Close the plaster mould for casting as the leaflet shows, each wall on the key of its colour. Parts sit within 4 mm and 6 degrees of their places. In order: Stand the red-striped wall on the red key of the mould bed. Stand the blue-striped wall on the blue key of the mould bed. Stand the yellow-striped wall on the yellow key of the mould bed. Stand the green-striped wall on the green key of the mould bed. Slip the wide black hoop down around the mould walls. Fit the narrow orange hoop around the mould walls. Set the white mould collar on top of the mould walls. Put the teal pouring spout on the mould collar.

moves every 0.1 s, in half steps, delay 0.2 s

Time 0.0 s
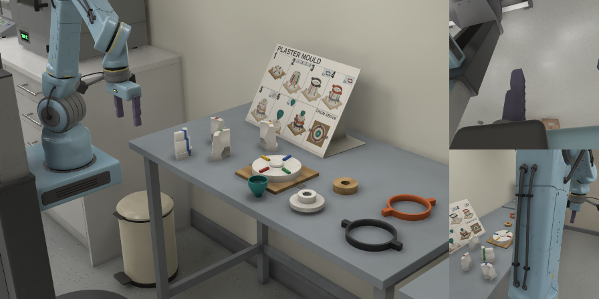C525 R428649624500600499563499422072e390575693

hold
B500496500
B500487500
B500475500
B500463500
B500452500
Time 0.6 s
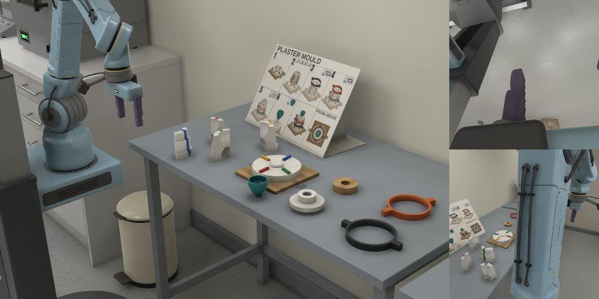C525 R433649619500600499562499422072e393575689

B500445500
B500441500
B500439500
B500440500
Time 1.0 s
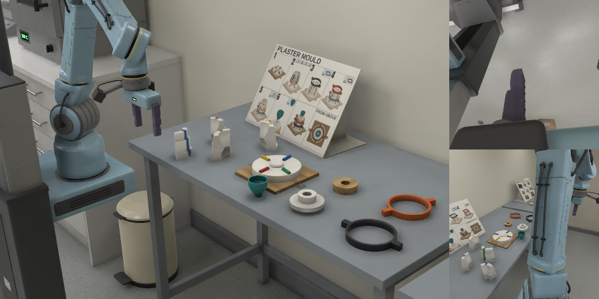C525 R446649603500600499563499422072e408575671

B500444500
B500450501
B500459501
B500471500
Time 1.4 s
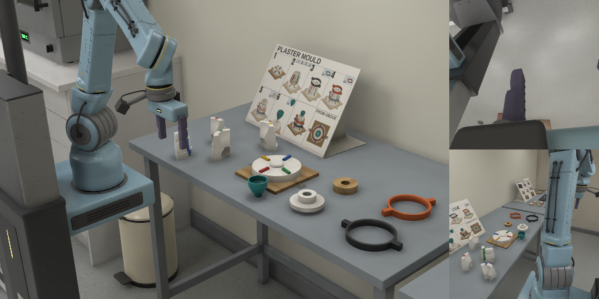C525 R463649582500600500563500422072e423575652

B500484500
hold
hold
hold
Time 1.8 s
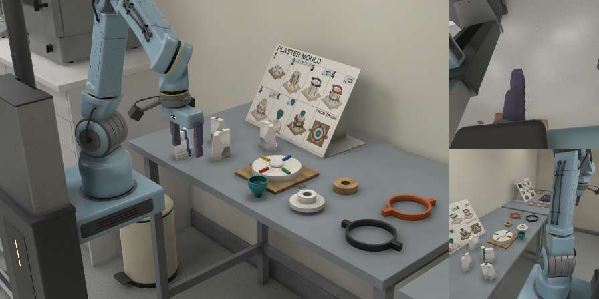C525 R467649577500600500563500422072e429575645

hold
hold
hold
R501504516500500500466
R504508534500498500500
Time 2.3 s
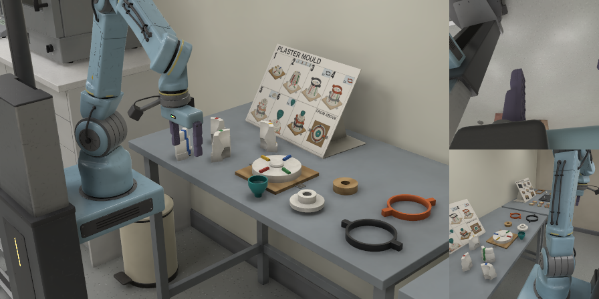C525 R467649577500600499563499422072e428575646

R508514558500494500500
R511520575500490500500
R514524595500480500500
R515526609500472500500
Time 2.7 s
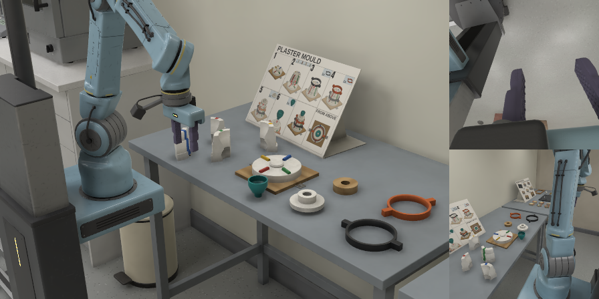C525 R468652589500600499566499425038e422573650

R515528613500464500500
R515528615500458500500
R515530615500456500500
R515530613502456500500
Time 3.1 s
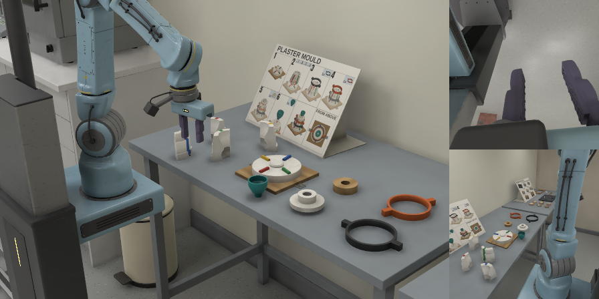C525 R471658613500600499583499444038e411572655

R515530615502456500500
R517528615502456500500
R515528613500456500500
R515530615500456500500
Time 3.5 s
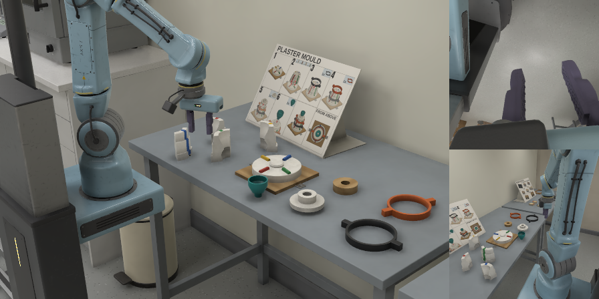C525 R474664635500600499596499471038e407571657

R515530615502456500500
R517528615502456500500
R517528613502456500500
R517530615500456500500
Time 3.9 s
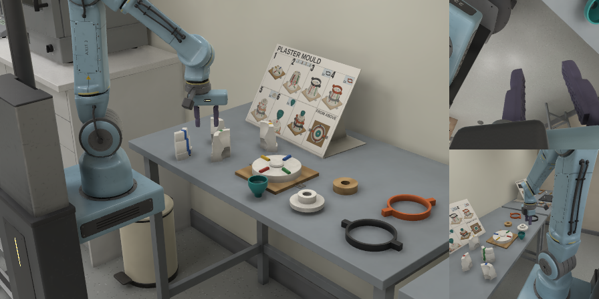C525 R477670660500600499600500504038e412571660

R519530615500456500500
R519528615502456500500
R517528615502456500500
R517530615502456500500
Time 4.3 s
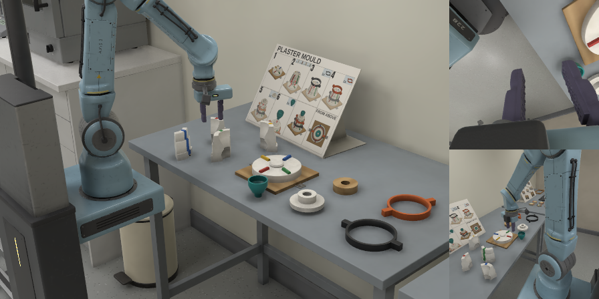C525 R480676685500600499593500537038e423573667

R519530615502456500500
R519530617500458500500
R519530615500464500500
R519530613502472500500
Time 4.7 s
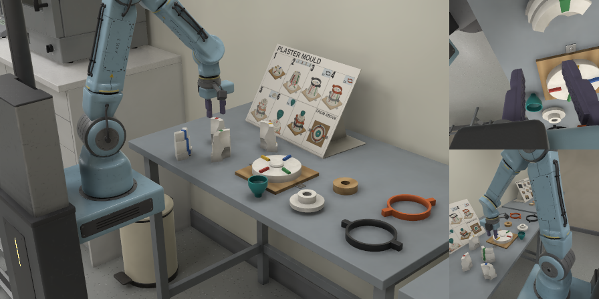C525 R483683710500600499576500565038e436577678

R516528603502480500500
R513524585500490500500
R509522556500496500500
R508522532
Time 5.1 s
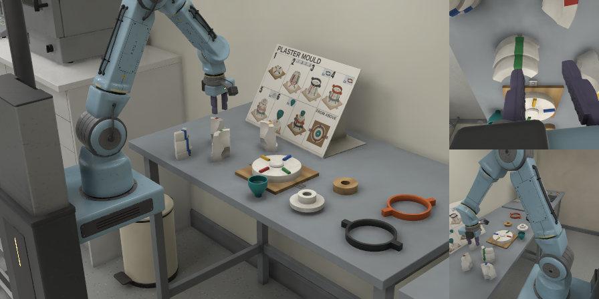C525 R486689735500600499562501579038e446584690

R505514512
hold
hold
hold
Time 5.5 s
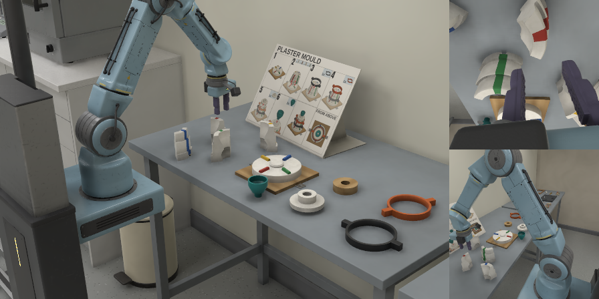C525 R487692739500600499561500579038e448586694

R495506508
R487514515
R481524519502502500500
R481532517
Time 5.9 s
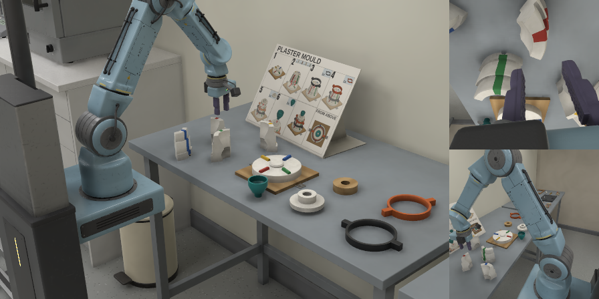C525 R486693740500600500561500579038e448587695

R489536511
R496534506
R504524504
R506514508
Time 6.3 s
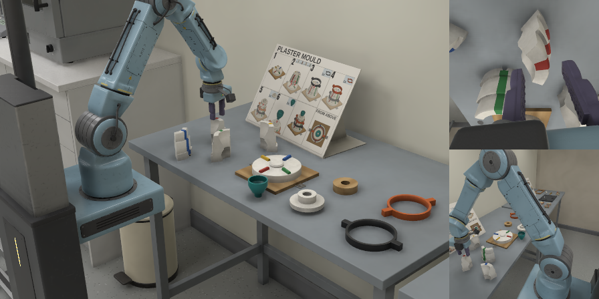C525 R483700743500600500562500579038e450590699

R504506506
hold
R500500500500500500462
hold
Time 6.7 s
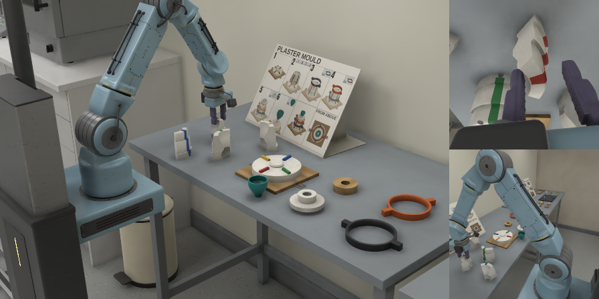C525 R484703744500600501562500579038e452591701

hold
hold
hold
hold
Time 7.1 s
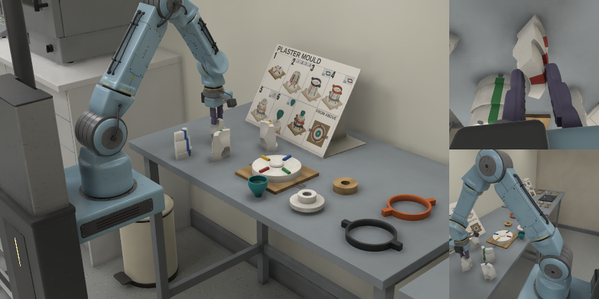C525 R484703744500600500562500579021e452591701

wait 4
R500500502
hold
hold
hold
R500484500
R500464500500502500500
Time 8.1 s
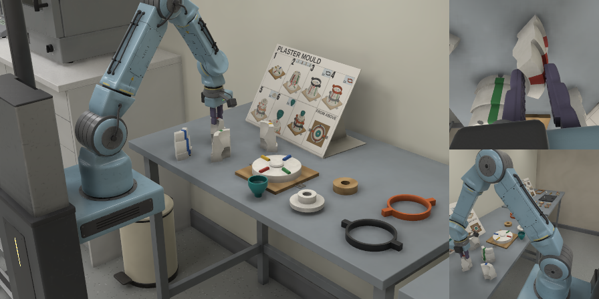C525 R484703745500600500562500579020e452591701

R500436498500514500500
R502416494500528500500
R507416488500548500500
R513428481500566500500
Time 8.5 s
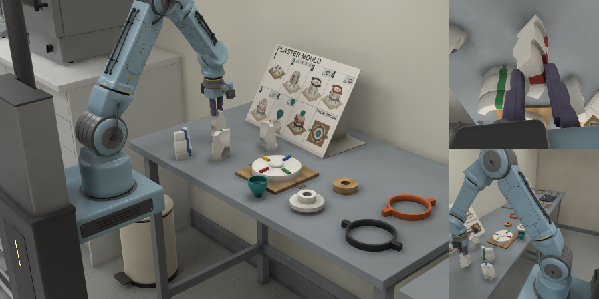C525 R484690744500600500570500572020e446586696

R516444473498572500500
R518454467498572500500
R523466458500574500500
R527476452500574500500
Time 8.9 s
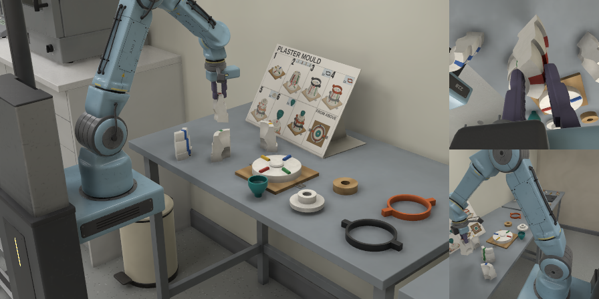C525 R488676737500600500598500520020e439581690

R529486448500574500500
R529494448500572500500
R529502446500574502500
R529506446500574500500
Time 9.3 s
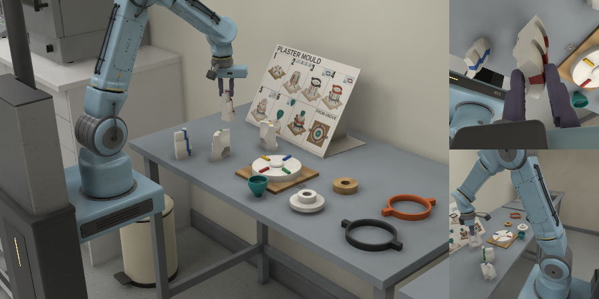C525 R494674726500600501594500465020e437580687

R529510450498574500500
R529512450498574500500
R529512448500574500500
R529512446500572500500
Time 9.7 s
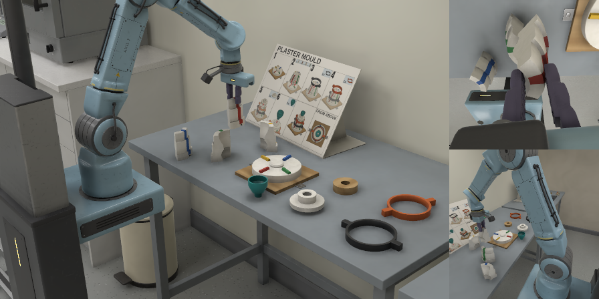C525 R501676715500600501560501420020e439580686

R529512448500572500500
R529512450500574500500
R529510448500574500500
R529512448500572500500
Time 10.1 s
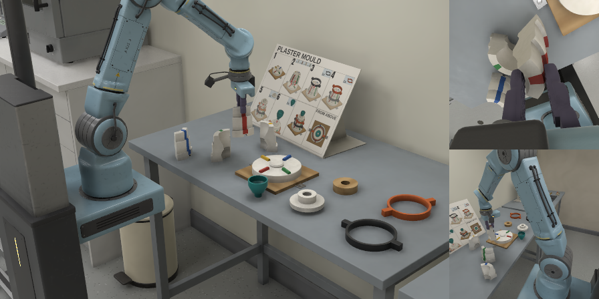C525 R506679705500600501515501401020e442581686

R531512448500572500500
R531512446500574500500
R531512444500574500500
R532514442500572498500
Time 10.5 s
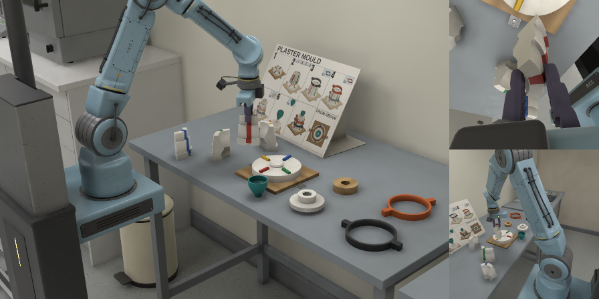C525 R514682692501600502454502411020e446583687

R536514436500560498500
R538516434500544500500
R529522448500524500500
R514524471
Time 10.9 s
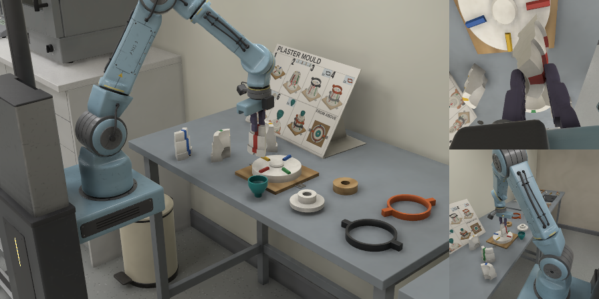C525 R521685680502600501424502435020e454587687

R503514490
hold
R500500500
hold
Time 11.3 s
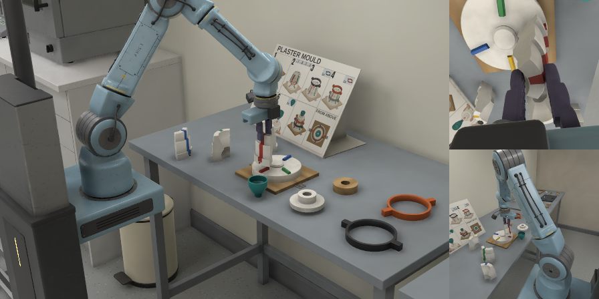C525 R523688676502600501422503437020e457589687

R500502500
R504510502500502500500
R506520504
R508522503
R504518504e511512511
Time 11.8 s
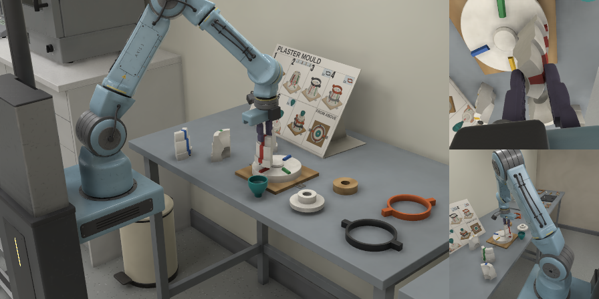C525 R524691677502600501422502438020e459590688

R504514504
R502512504
hold
hold
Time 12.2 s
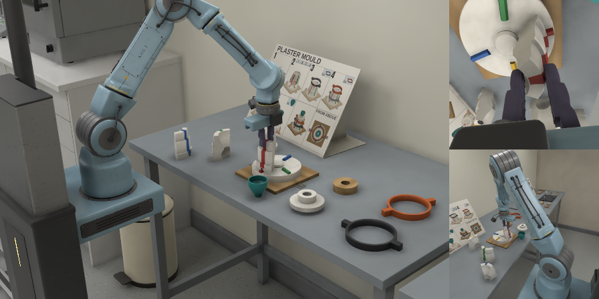C525 R525694677502600501422503438020e461592689

R500502500500500500512
hold
hold
hold
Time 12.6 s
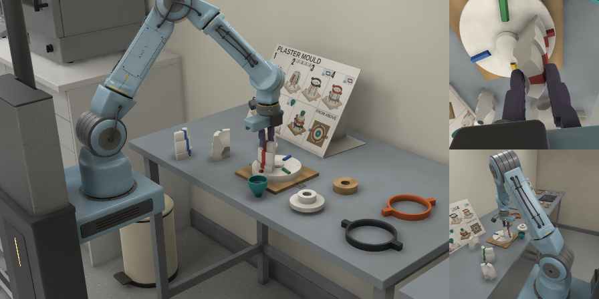C525 R525694677503600501422503438032e461592689

R500498500
R502486502
R502474506500502500505
R489460515500504500500
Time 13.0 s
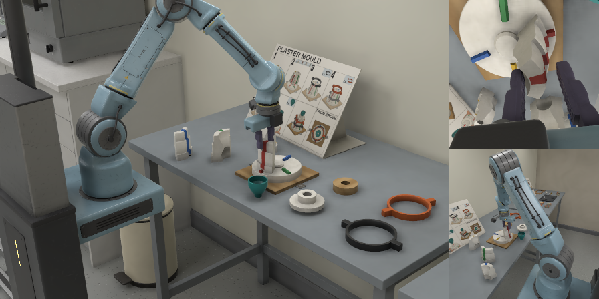C525 R525693677503600501422503438032e461592689

R472456526500508500500
R443474546500526500500
R422496561500544500500
R410506570500556500500
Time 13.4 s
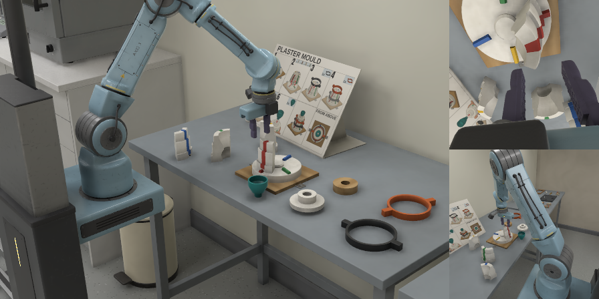C525 R518686683503600501416503446037e451587691

R410508570500562502500
R412508570500564502500
R410508570500564502500
R408508568500564502500
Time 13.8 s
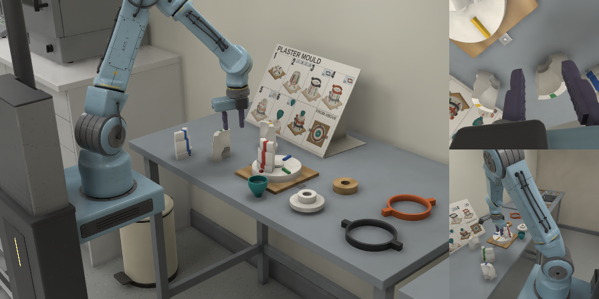C525 R499687698502600500401502488037e435583698

R410508570500564502500
R412508570500562502500
R414508567502558500500
R422506561502544500500
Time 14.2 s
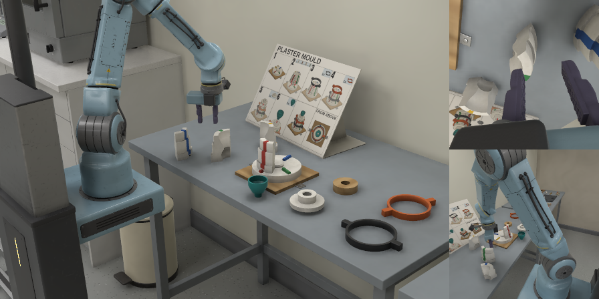C525 R477689715501600499408501540037e419583705

R435506550502528500500
R458512533500512502500
R477516517
R491512509500500500500
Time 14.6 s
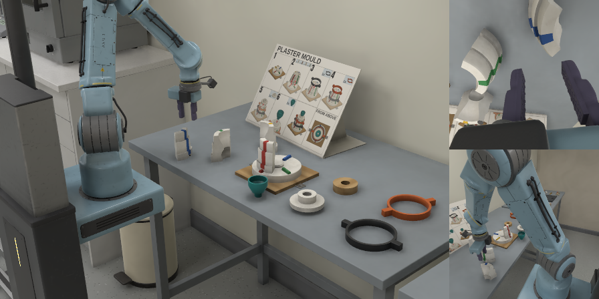C525 R464691724501600500417501555037e407583708

R496504502
hold
hold
R493510488
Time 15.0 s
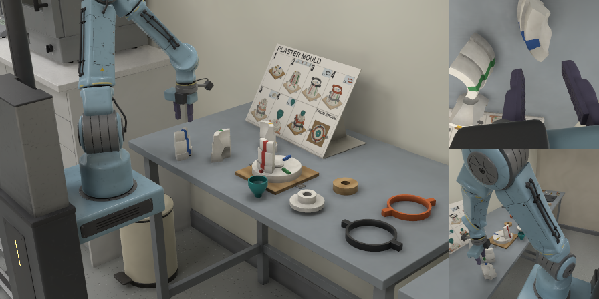C525 R464692725501600500417501555037e407584709

R485524479500500502500
R485538477
R489544485
R490538495
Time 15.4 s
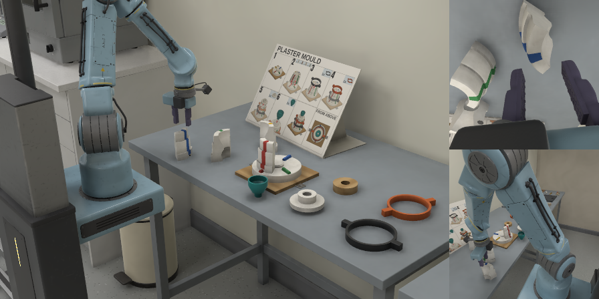C525 R461697721500600500417500555037e409585710

R490524503
R494512504
R498504502
hold
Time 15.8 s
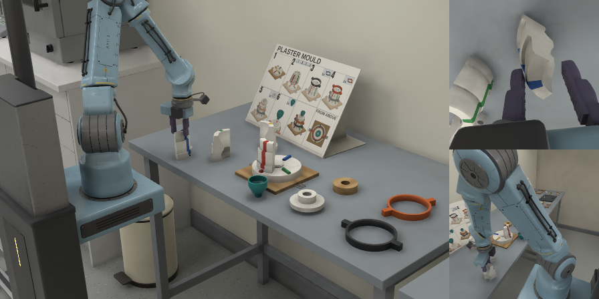C525 R459703721500600500417500555037e411587714

R500498500502500502462
hold
R500500500500500500500
hold
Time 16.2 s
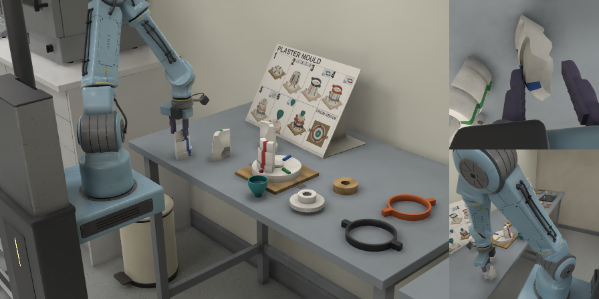C525 R460703721499600501417499555031e412586713

hold
hold
hold
hold
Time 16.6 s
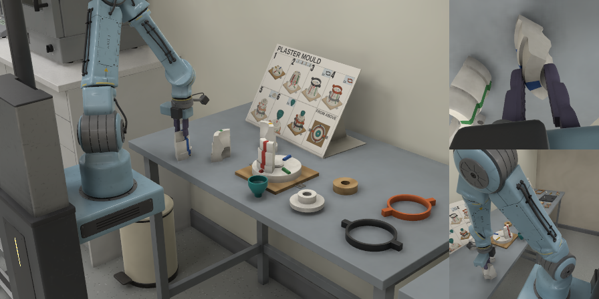C525 R459703721499600501417499555020e411586713

R500486500
R502468500
R502444500500496500500
R506422500500492500500
R518406495500480500500
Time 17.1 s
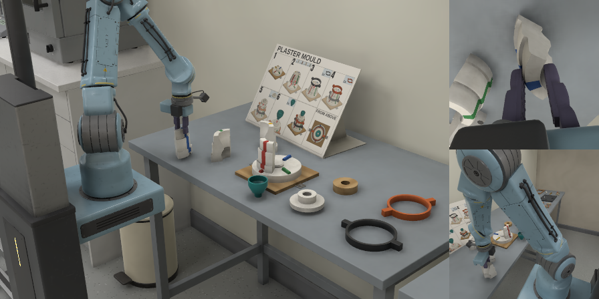C525 R460696721500600500416500554020e408583708

R535402488500466500500
R565416476500456502500
R584440469498450502500e541494481
R592470468498454500500e543508519
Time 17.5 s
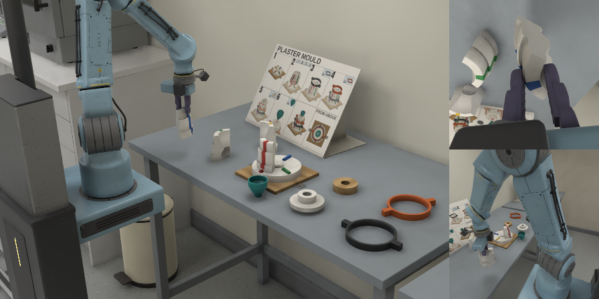C525 R465678719500600501407499538020e408576692

R586492471500458500500e550514533
R586502469500458500500
R588508468500458500500
R590512468500458500500
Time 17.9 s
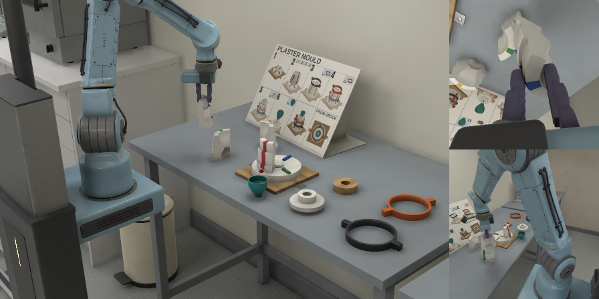C525 R484673712499600500400499505020e419579697

R600514464500454500500
R606514461500450500500
R608514459500448500500
R608514459500448498500
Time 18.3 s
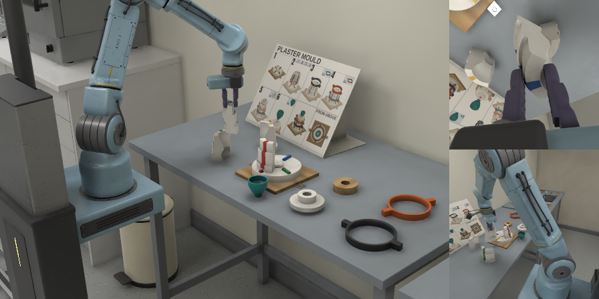C525 R508676704498600499406498467020e438585701

R608514461502452498500
R604516461500458500500
R586528469500474500500
R565538478500486498500
